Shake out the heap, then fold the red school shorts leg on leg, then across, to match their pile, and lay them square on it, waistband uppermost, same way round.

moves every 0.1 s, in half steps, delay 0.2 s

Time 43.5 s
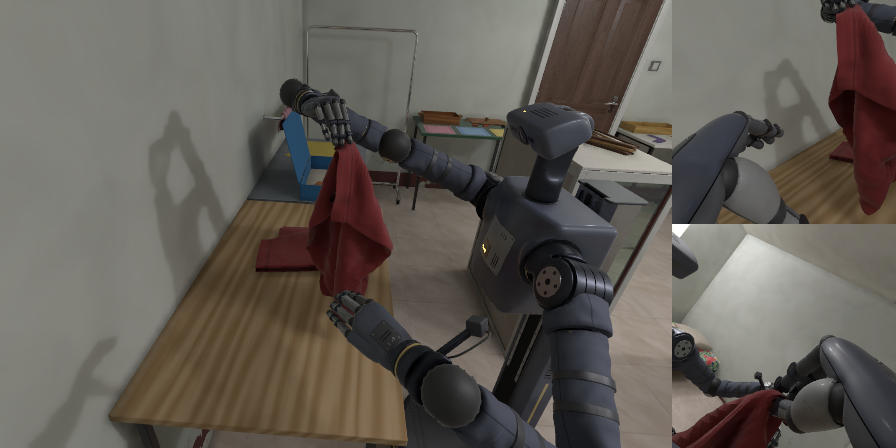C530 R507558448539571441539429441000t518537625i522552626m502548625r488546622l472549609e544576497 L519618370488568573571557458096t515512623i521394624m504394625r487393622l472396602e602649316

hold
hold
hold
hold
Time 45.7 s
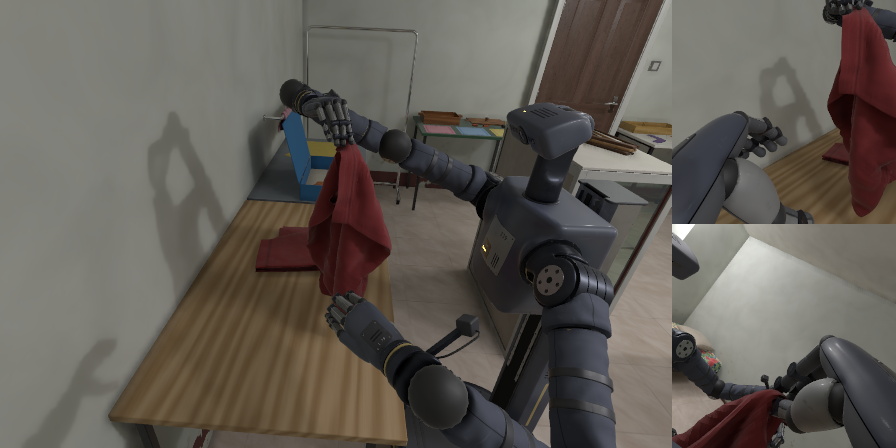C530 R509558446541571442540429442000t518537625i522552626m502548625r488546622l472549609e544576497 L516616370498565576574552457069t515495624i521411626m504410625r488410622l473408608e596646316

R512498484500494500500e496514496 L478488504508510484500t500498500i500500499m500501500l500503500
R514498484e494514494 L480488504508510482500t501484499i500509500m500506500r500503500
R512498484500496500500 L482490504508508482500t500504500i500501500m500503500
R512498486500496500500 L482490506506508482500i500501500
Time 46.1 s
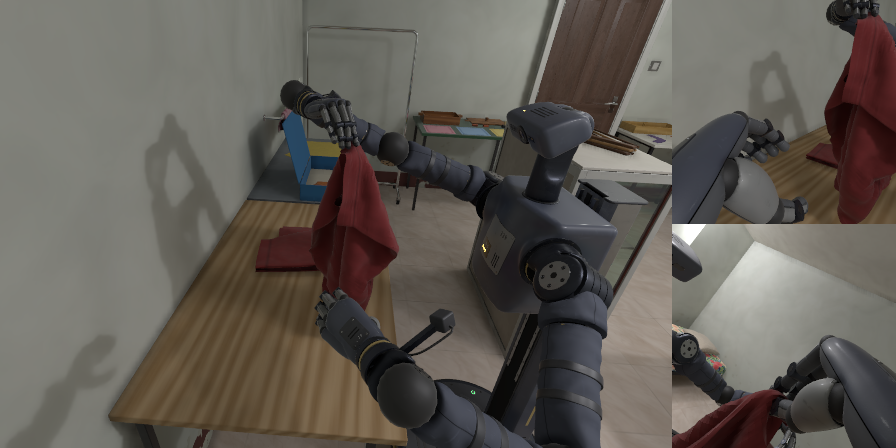C530 R511558443543571444543429444000t518537625i522552626m502548625r488546622l472549609e543579497 L512614371513560579576545453055t515486625i521416625m504414625r488416622l473414609e588642317

R514496486500494500500 L484488508506510484500
R514498486 L484490508508510484500
R514498484500496500500 L486490508508510482500
R512500486500494500500 L488490506508510482500
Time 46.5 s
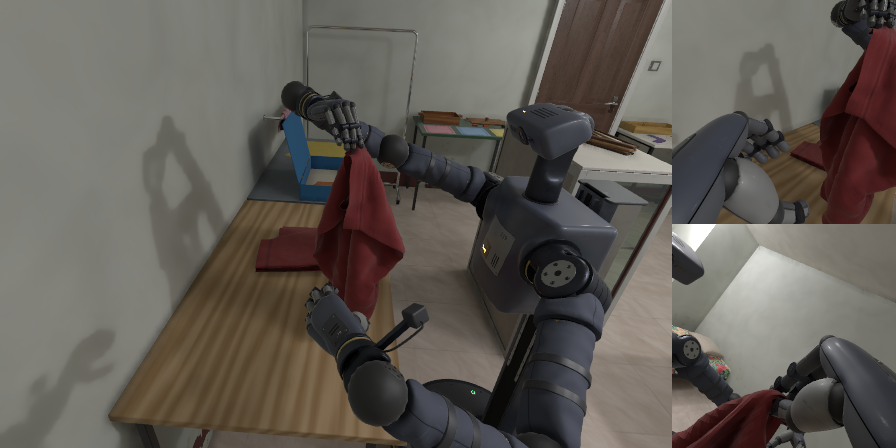C530 R514558439545571445545429445000t518537625i522552626m502548625r488546622l472549609e543580496 L508611372527553580578536450057t515489625i521417625m504417625r488416622l473414609e579640321

R512498484 L490490508506510484500
R514498484500496500500 L492490508506508484500
R514498486500494500500 L494488510508508482500
R512498486 L494490512508508482500
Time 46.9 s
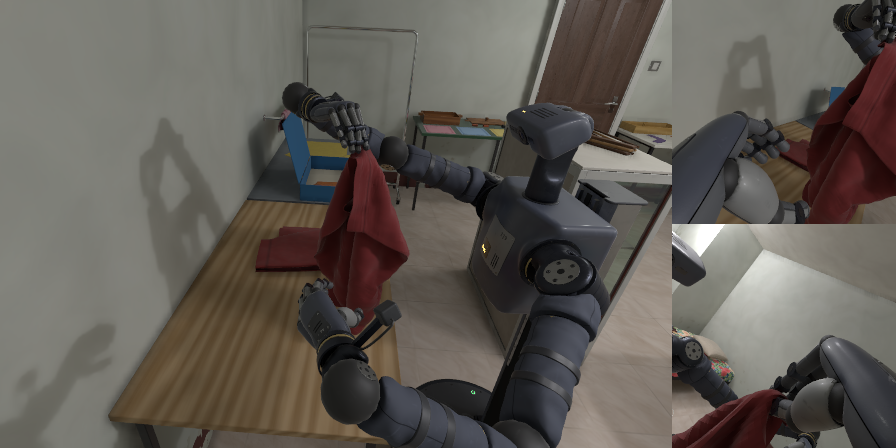C530 R516558436546571447546429447000t518537625i522552626m502548625r488546622l472549609e543580495 L507609374538545580579530446057t515489625i521417625m504417625r488416622l473414609e573639324

R514498484500496500500 L496490512506508482500
R512500484500496500500 L498490514506508482500
R512498486500494500500 L498490516508508482500
R514498486500494500500 L498490520508508482500
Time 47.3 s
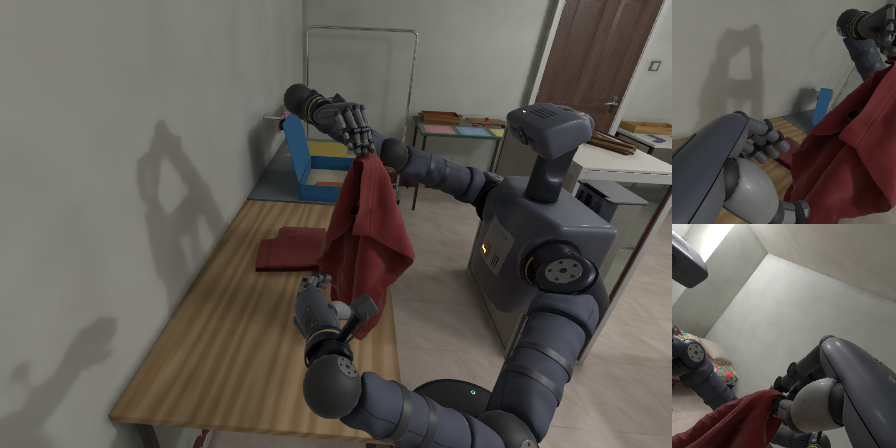C530 R519558432548571448548429448000t518537625i522552626m502548625r488546622l472549609e542581493 L506606376549535580579521442057t515489625i521417625m504417625r488416622l473414609e569637327

R514498484 L498490522506506482500
R514500484500496498500 L500490526506506482500
R514498486500494498500 L500488528508506480500
R512498486500494500500e506492492 L500488530508508480500
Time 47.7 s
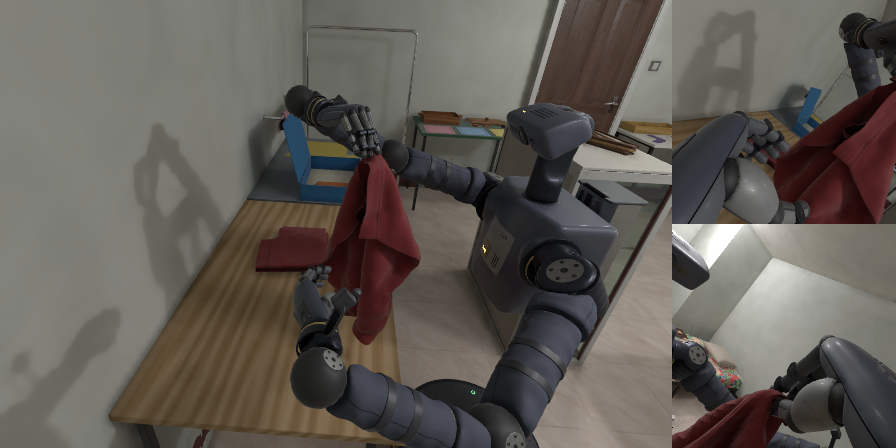C530 R522558429550570450550429450000t518537625i522552626m502548625r488546622l472549609e542582491 L506604381557524579578514439057t515489625i521417625m504417625r488416622l473414609e566638330

R512498484e504490496 L498490530508508482500
R512498484500496500500e504494494 L498490532506506482500
R514498486500496500500e502496492 L500490534506506482500
R512500486500496500500e502496492 L500490532506506484500
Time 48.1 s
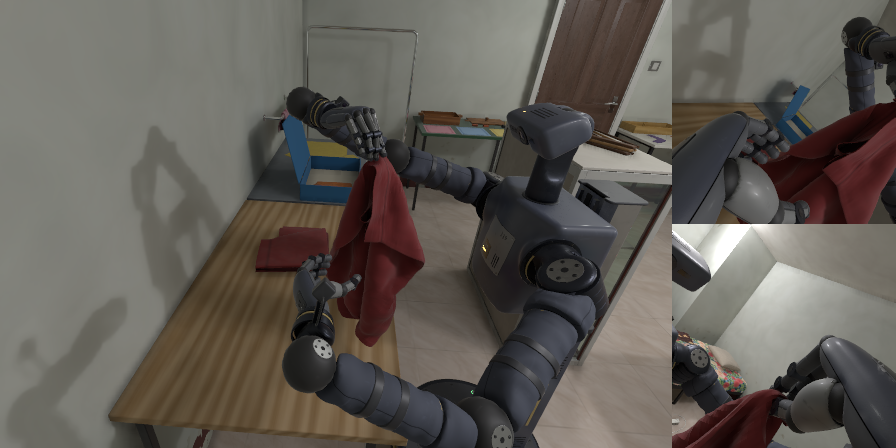C530 R524558426552570452551429452000t518537625i522552626m502548625r488546622l472549609e543580489 L506601387564511576576506436057t515489625i521417625m504417625r488416622l473414609e563638333

R510500488500496500500e502496492 L500492528506506486500
R508498492e500496494 L500494520504504490500
R506498496500498500500e502498496 L502498512502502494500
L502498506502500496500
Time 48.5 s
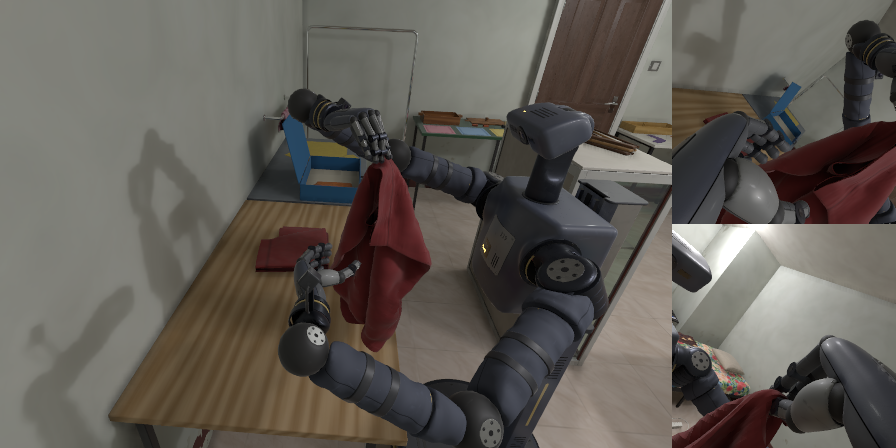C530 R526558423553570453553429454000t518537625i522552626m502548625r488546622l472549609e543580488 L506599393568501574574501432057t515489625i521417625m504417625r488416622l473414609e561639336

hold
hold
hold
hold
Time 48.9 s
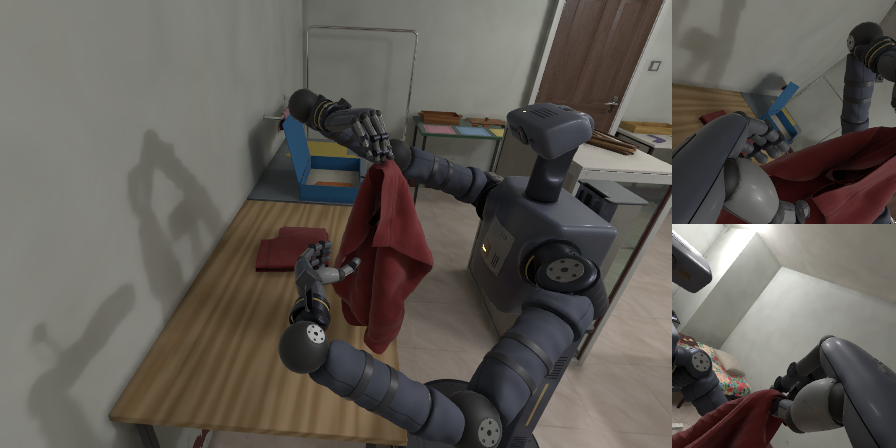C530 R526558423554570453553429454000t518537625i522552626m502548625r488546622l472549609e543580488 L506599394568499574574500432057t515489625i521417625m504417625r488416622l473414609e561640336

hold
hold
hold
hold
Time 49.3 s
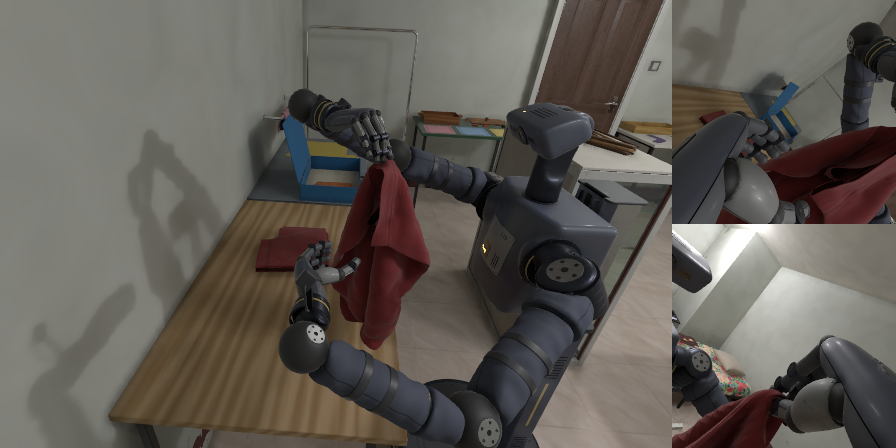C530 R526558423554570453553429454000t518537625i522552626m502548625r488546622l472549609e543580488 L506599394568499574574500432057t515489625i521417625m504417625r488416622l473414609e561640336

hold
hold
hold
hold
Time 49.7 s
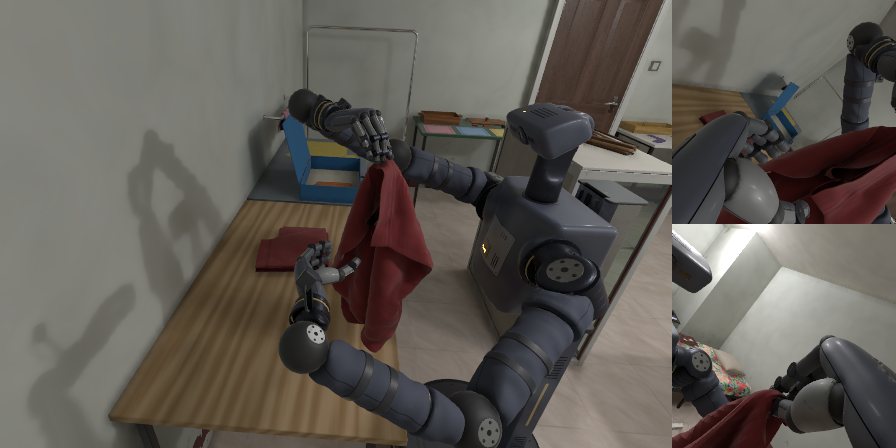C530 R526558423554570453553429454000t518537625i522552626m502548625r488546622l472549609e543580488 L506599394568499574574500432057t515489625i521417625m504417625r488416622l473414609e561640336

hold
hold
hold
hold
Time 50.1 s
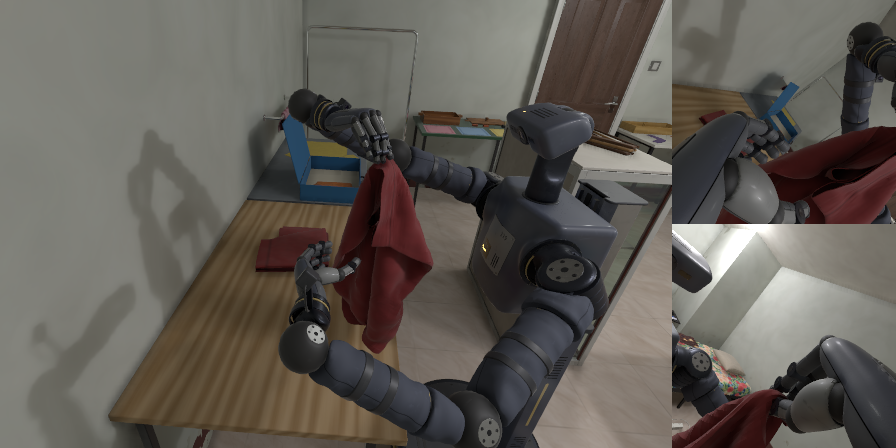C530 R526558423554570453553429454000t518537625i522552626m502548625r488546622l472549609e543580488 L506599394568499574574500432057t515489625i521417625m504417625r488416622l473414609e561640336

hold
hold
hold
hold
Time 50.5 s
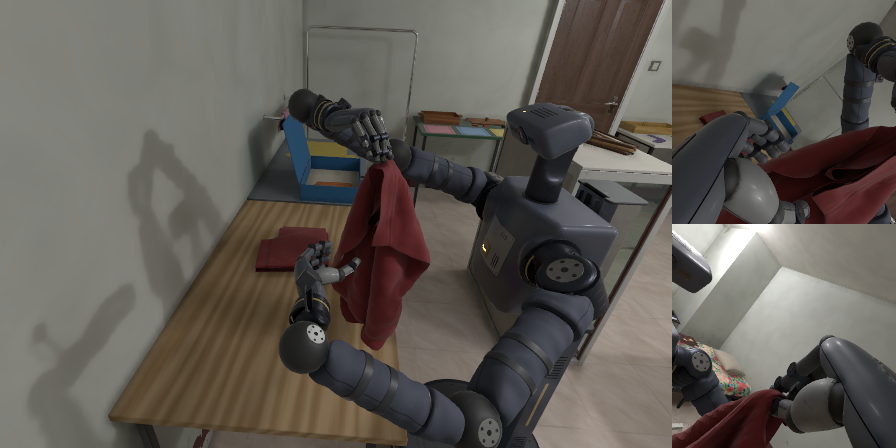C530 R526558423554570453553429454000t518537625i522552626m502548625r488546622l472549609e543580488 L506599394568499574574500432057t515489625i521417625m504417625r488416622l473414609e561640336

hold
hold
hold
hold
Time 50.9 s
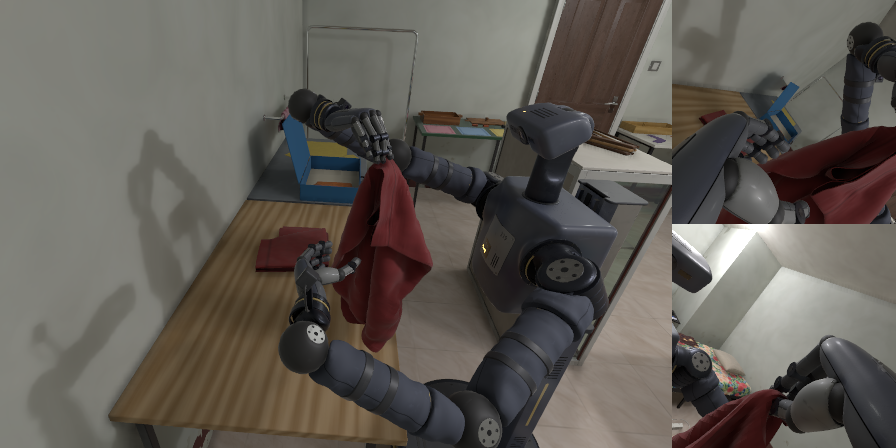C530 R526558423554570453553429454000t518537625i522552626m502548625r488546622l472549609e543580488 L506599394568499574574500432057t515489625i521417625m504417625r488416622l473414609e561640336

hold
hold
hold
hold
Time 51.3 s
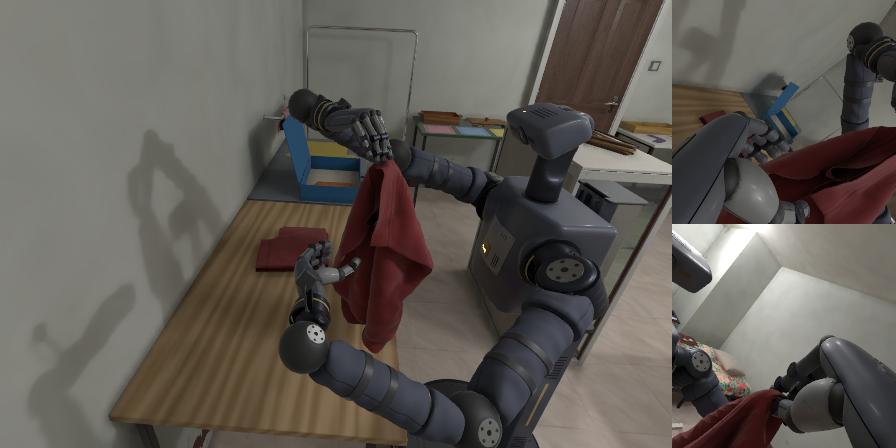C530 R526558423554570453553429454000t518537625i522552626m502548625r488546622l472549609e543580488 L506599394568499574574500432057t515489625i521417625m504417625r488416622l473414609e561640336

hold
hold
hold
hold
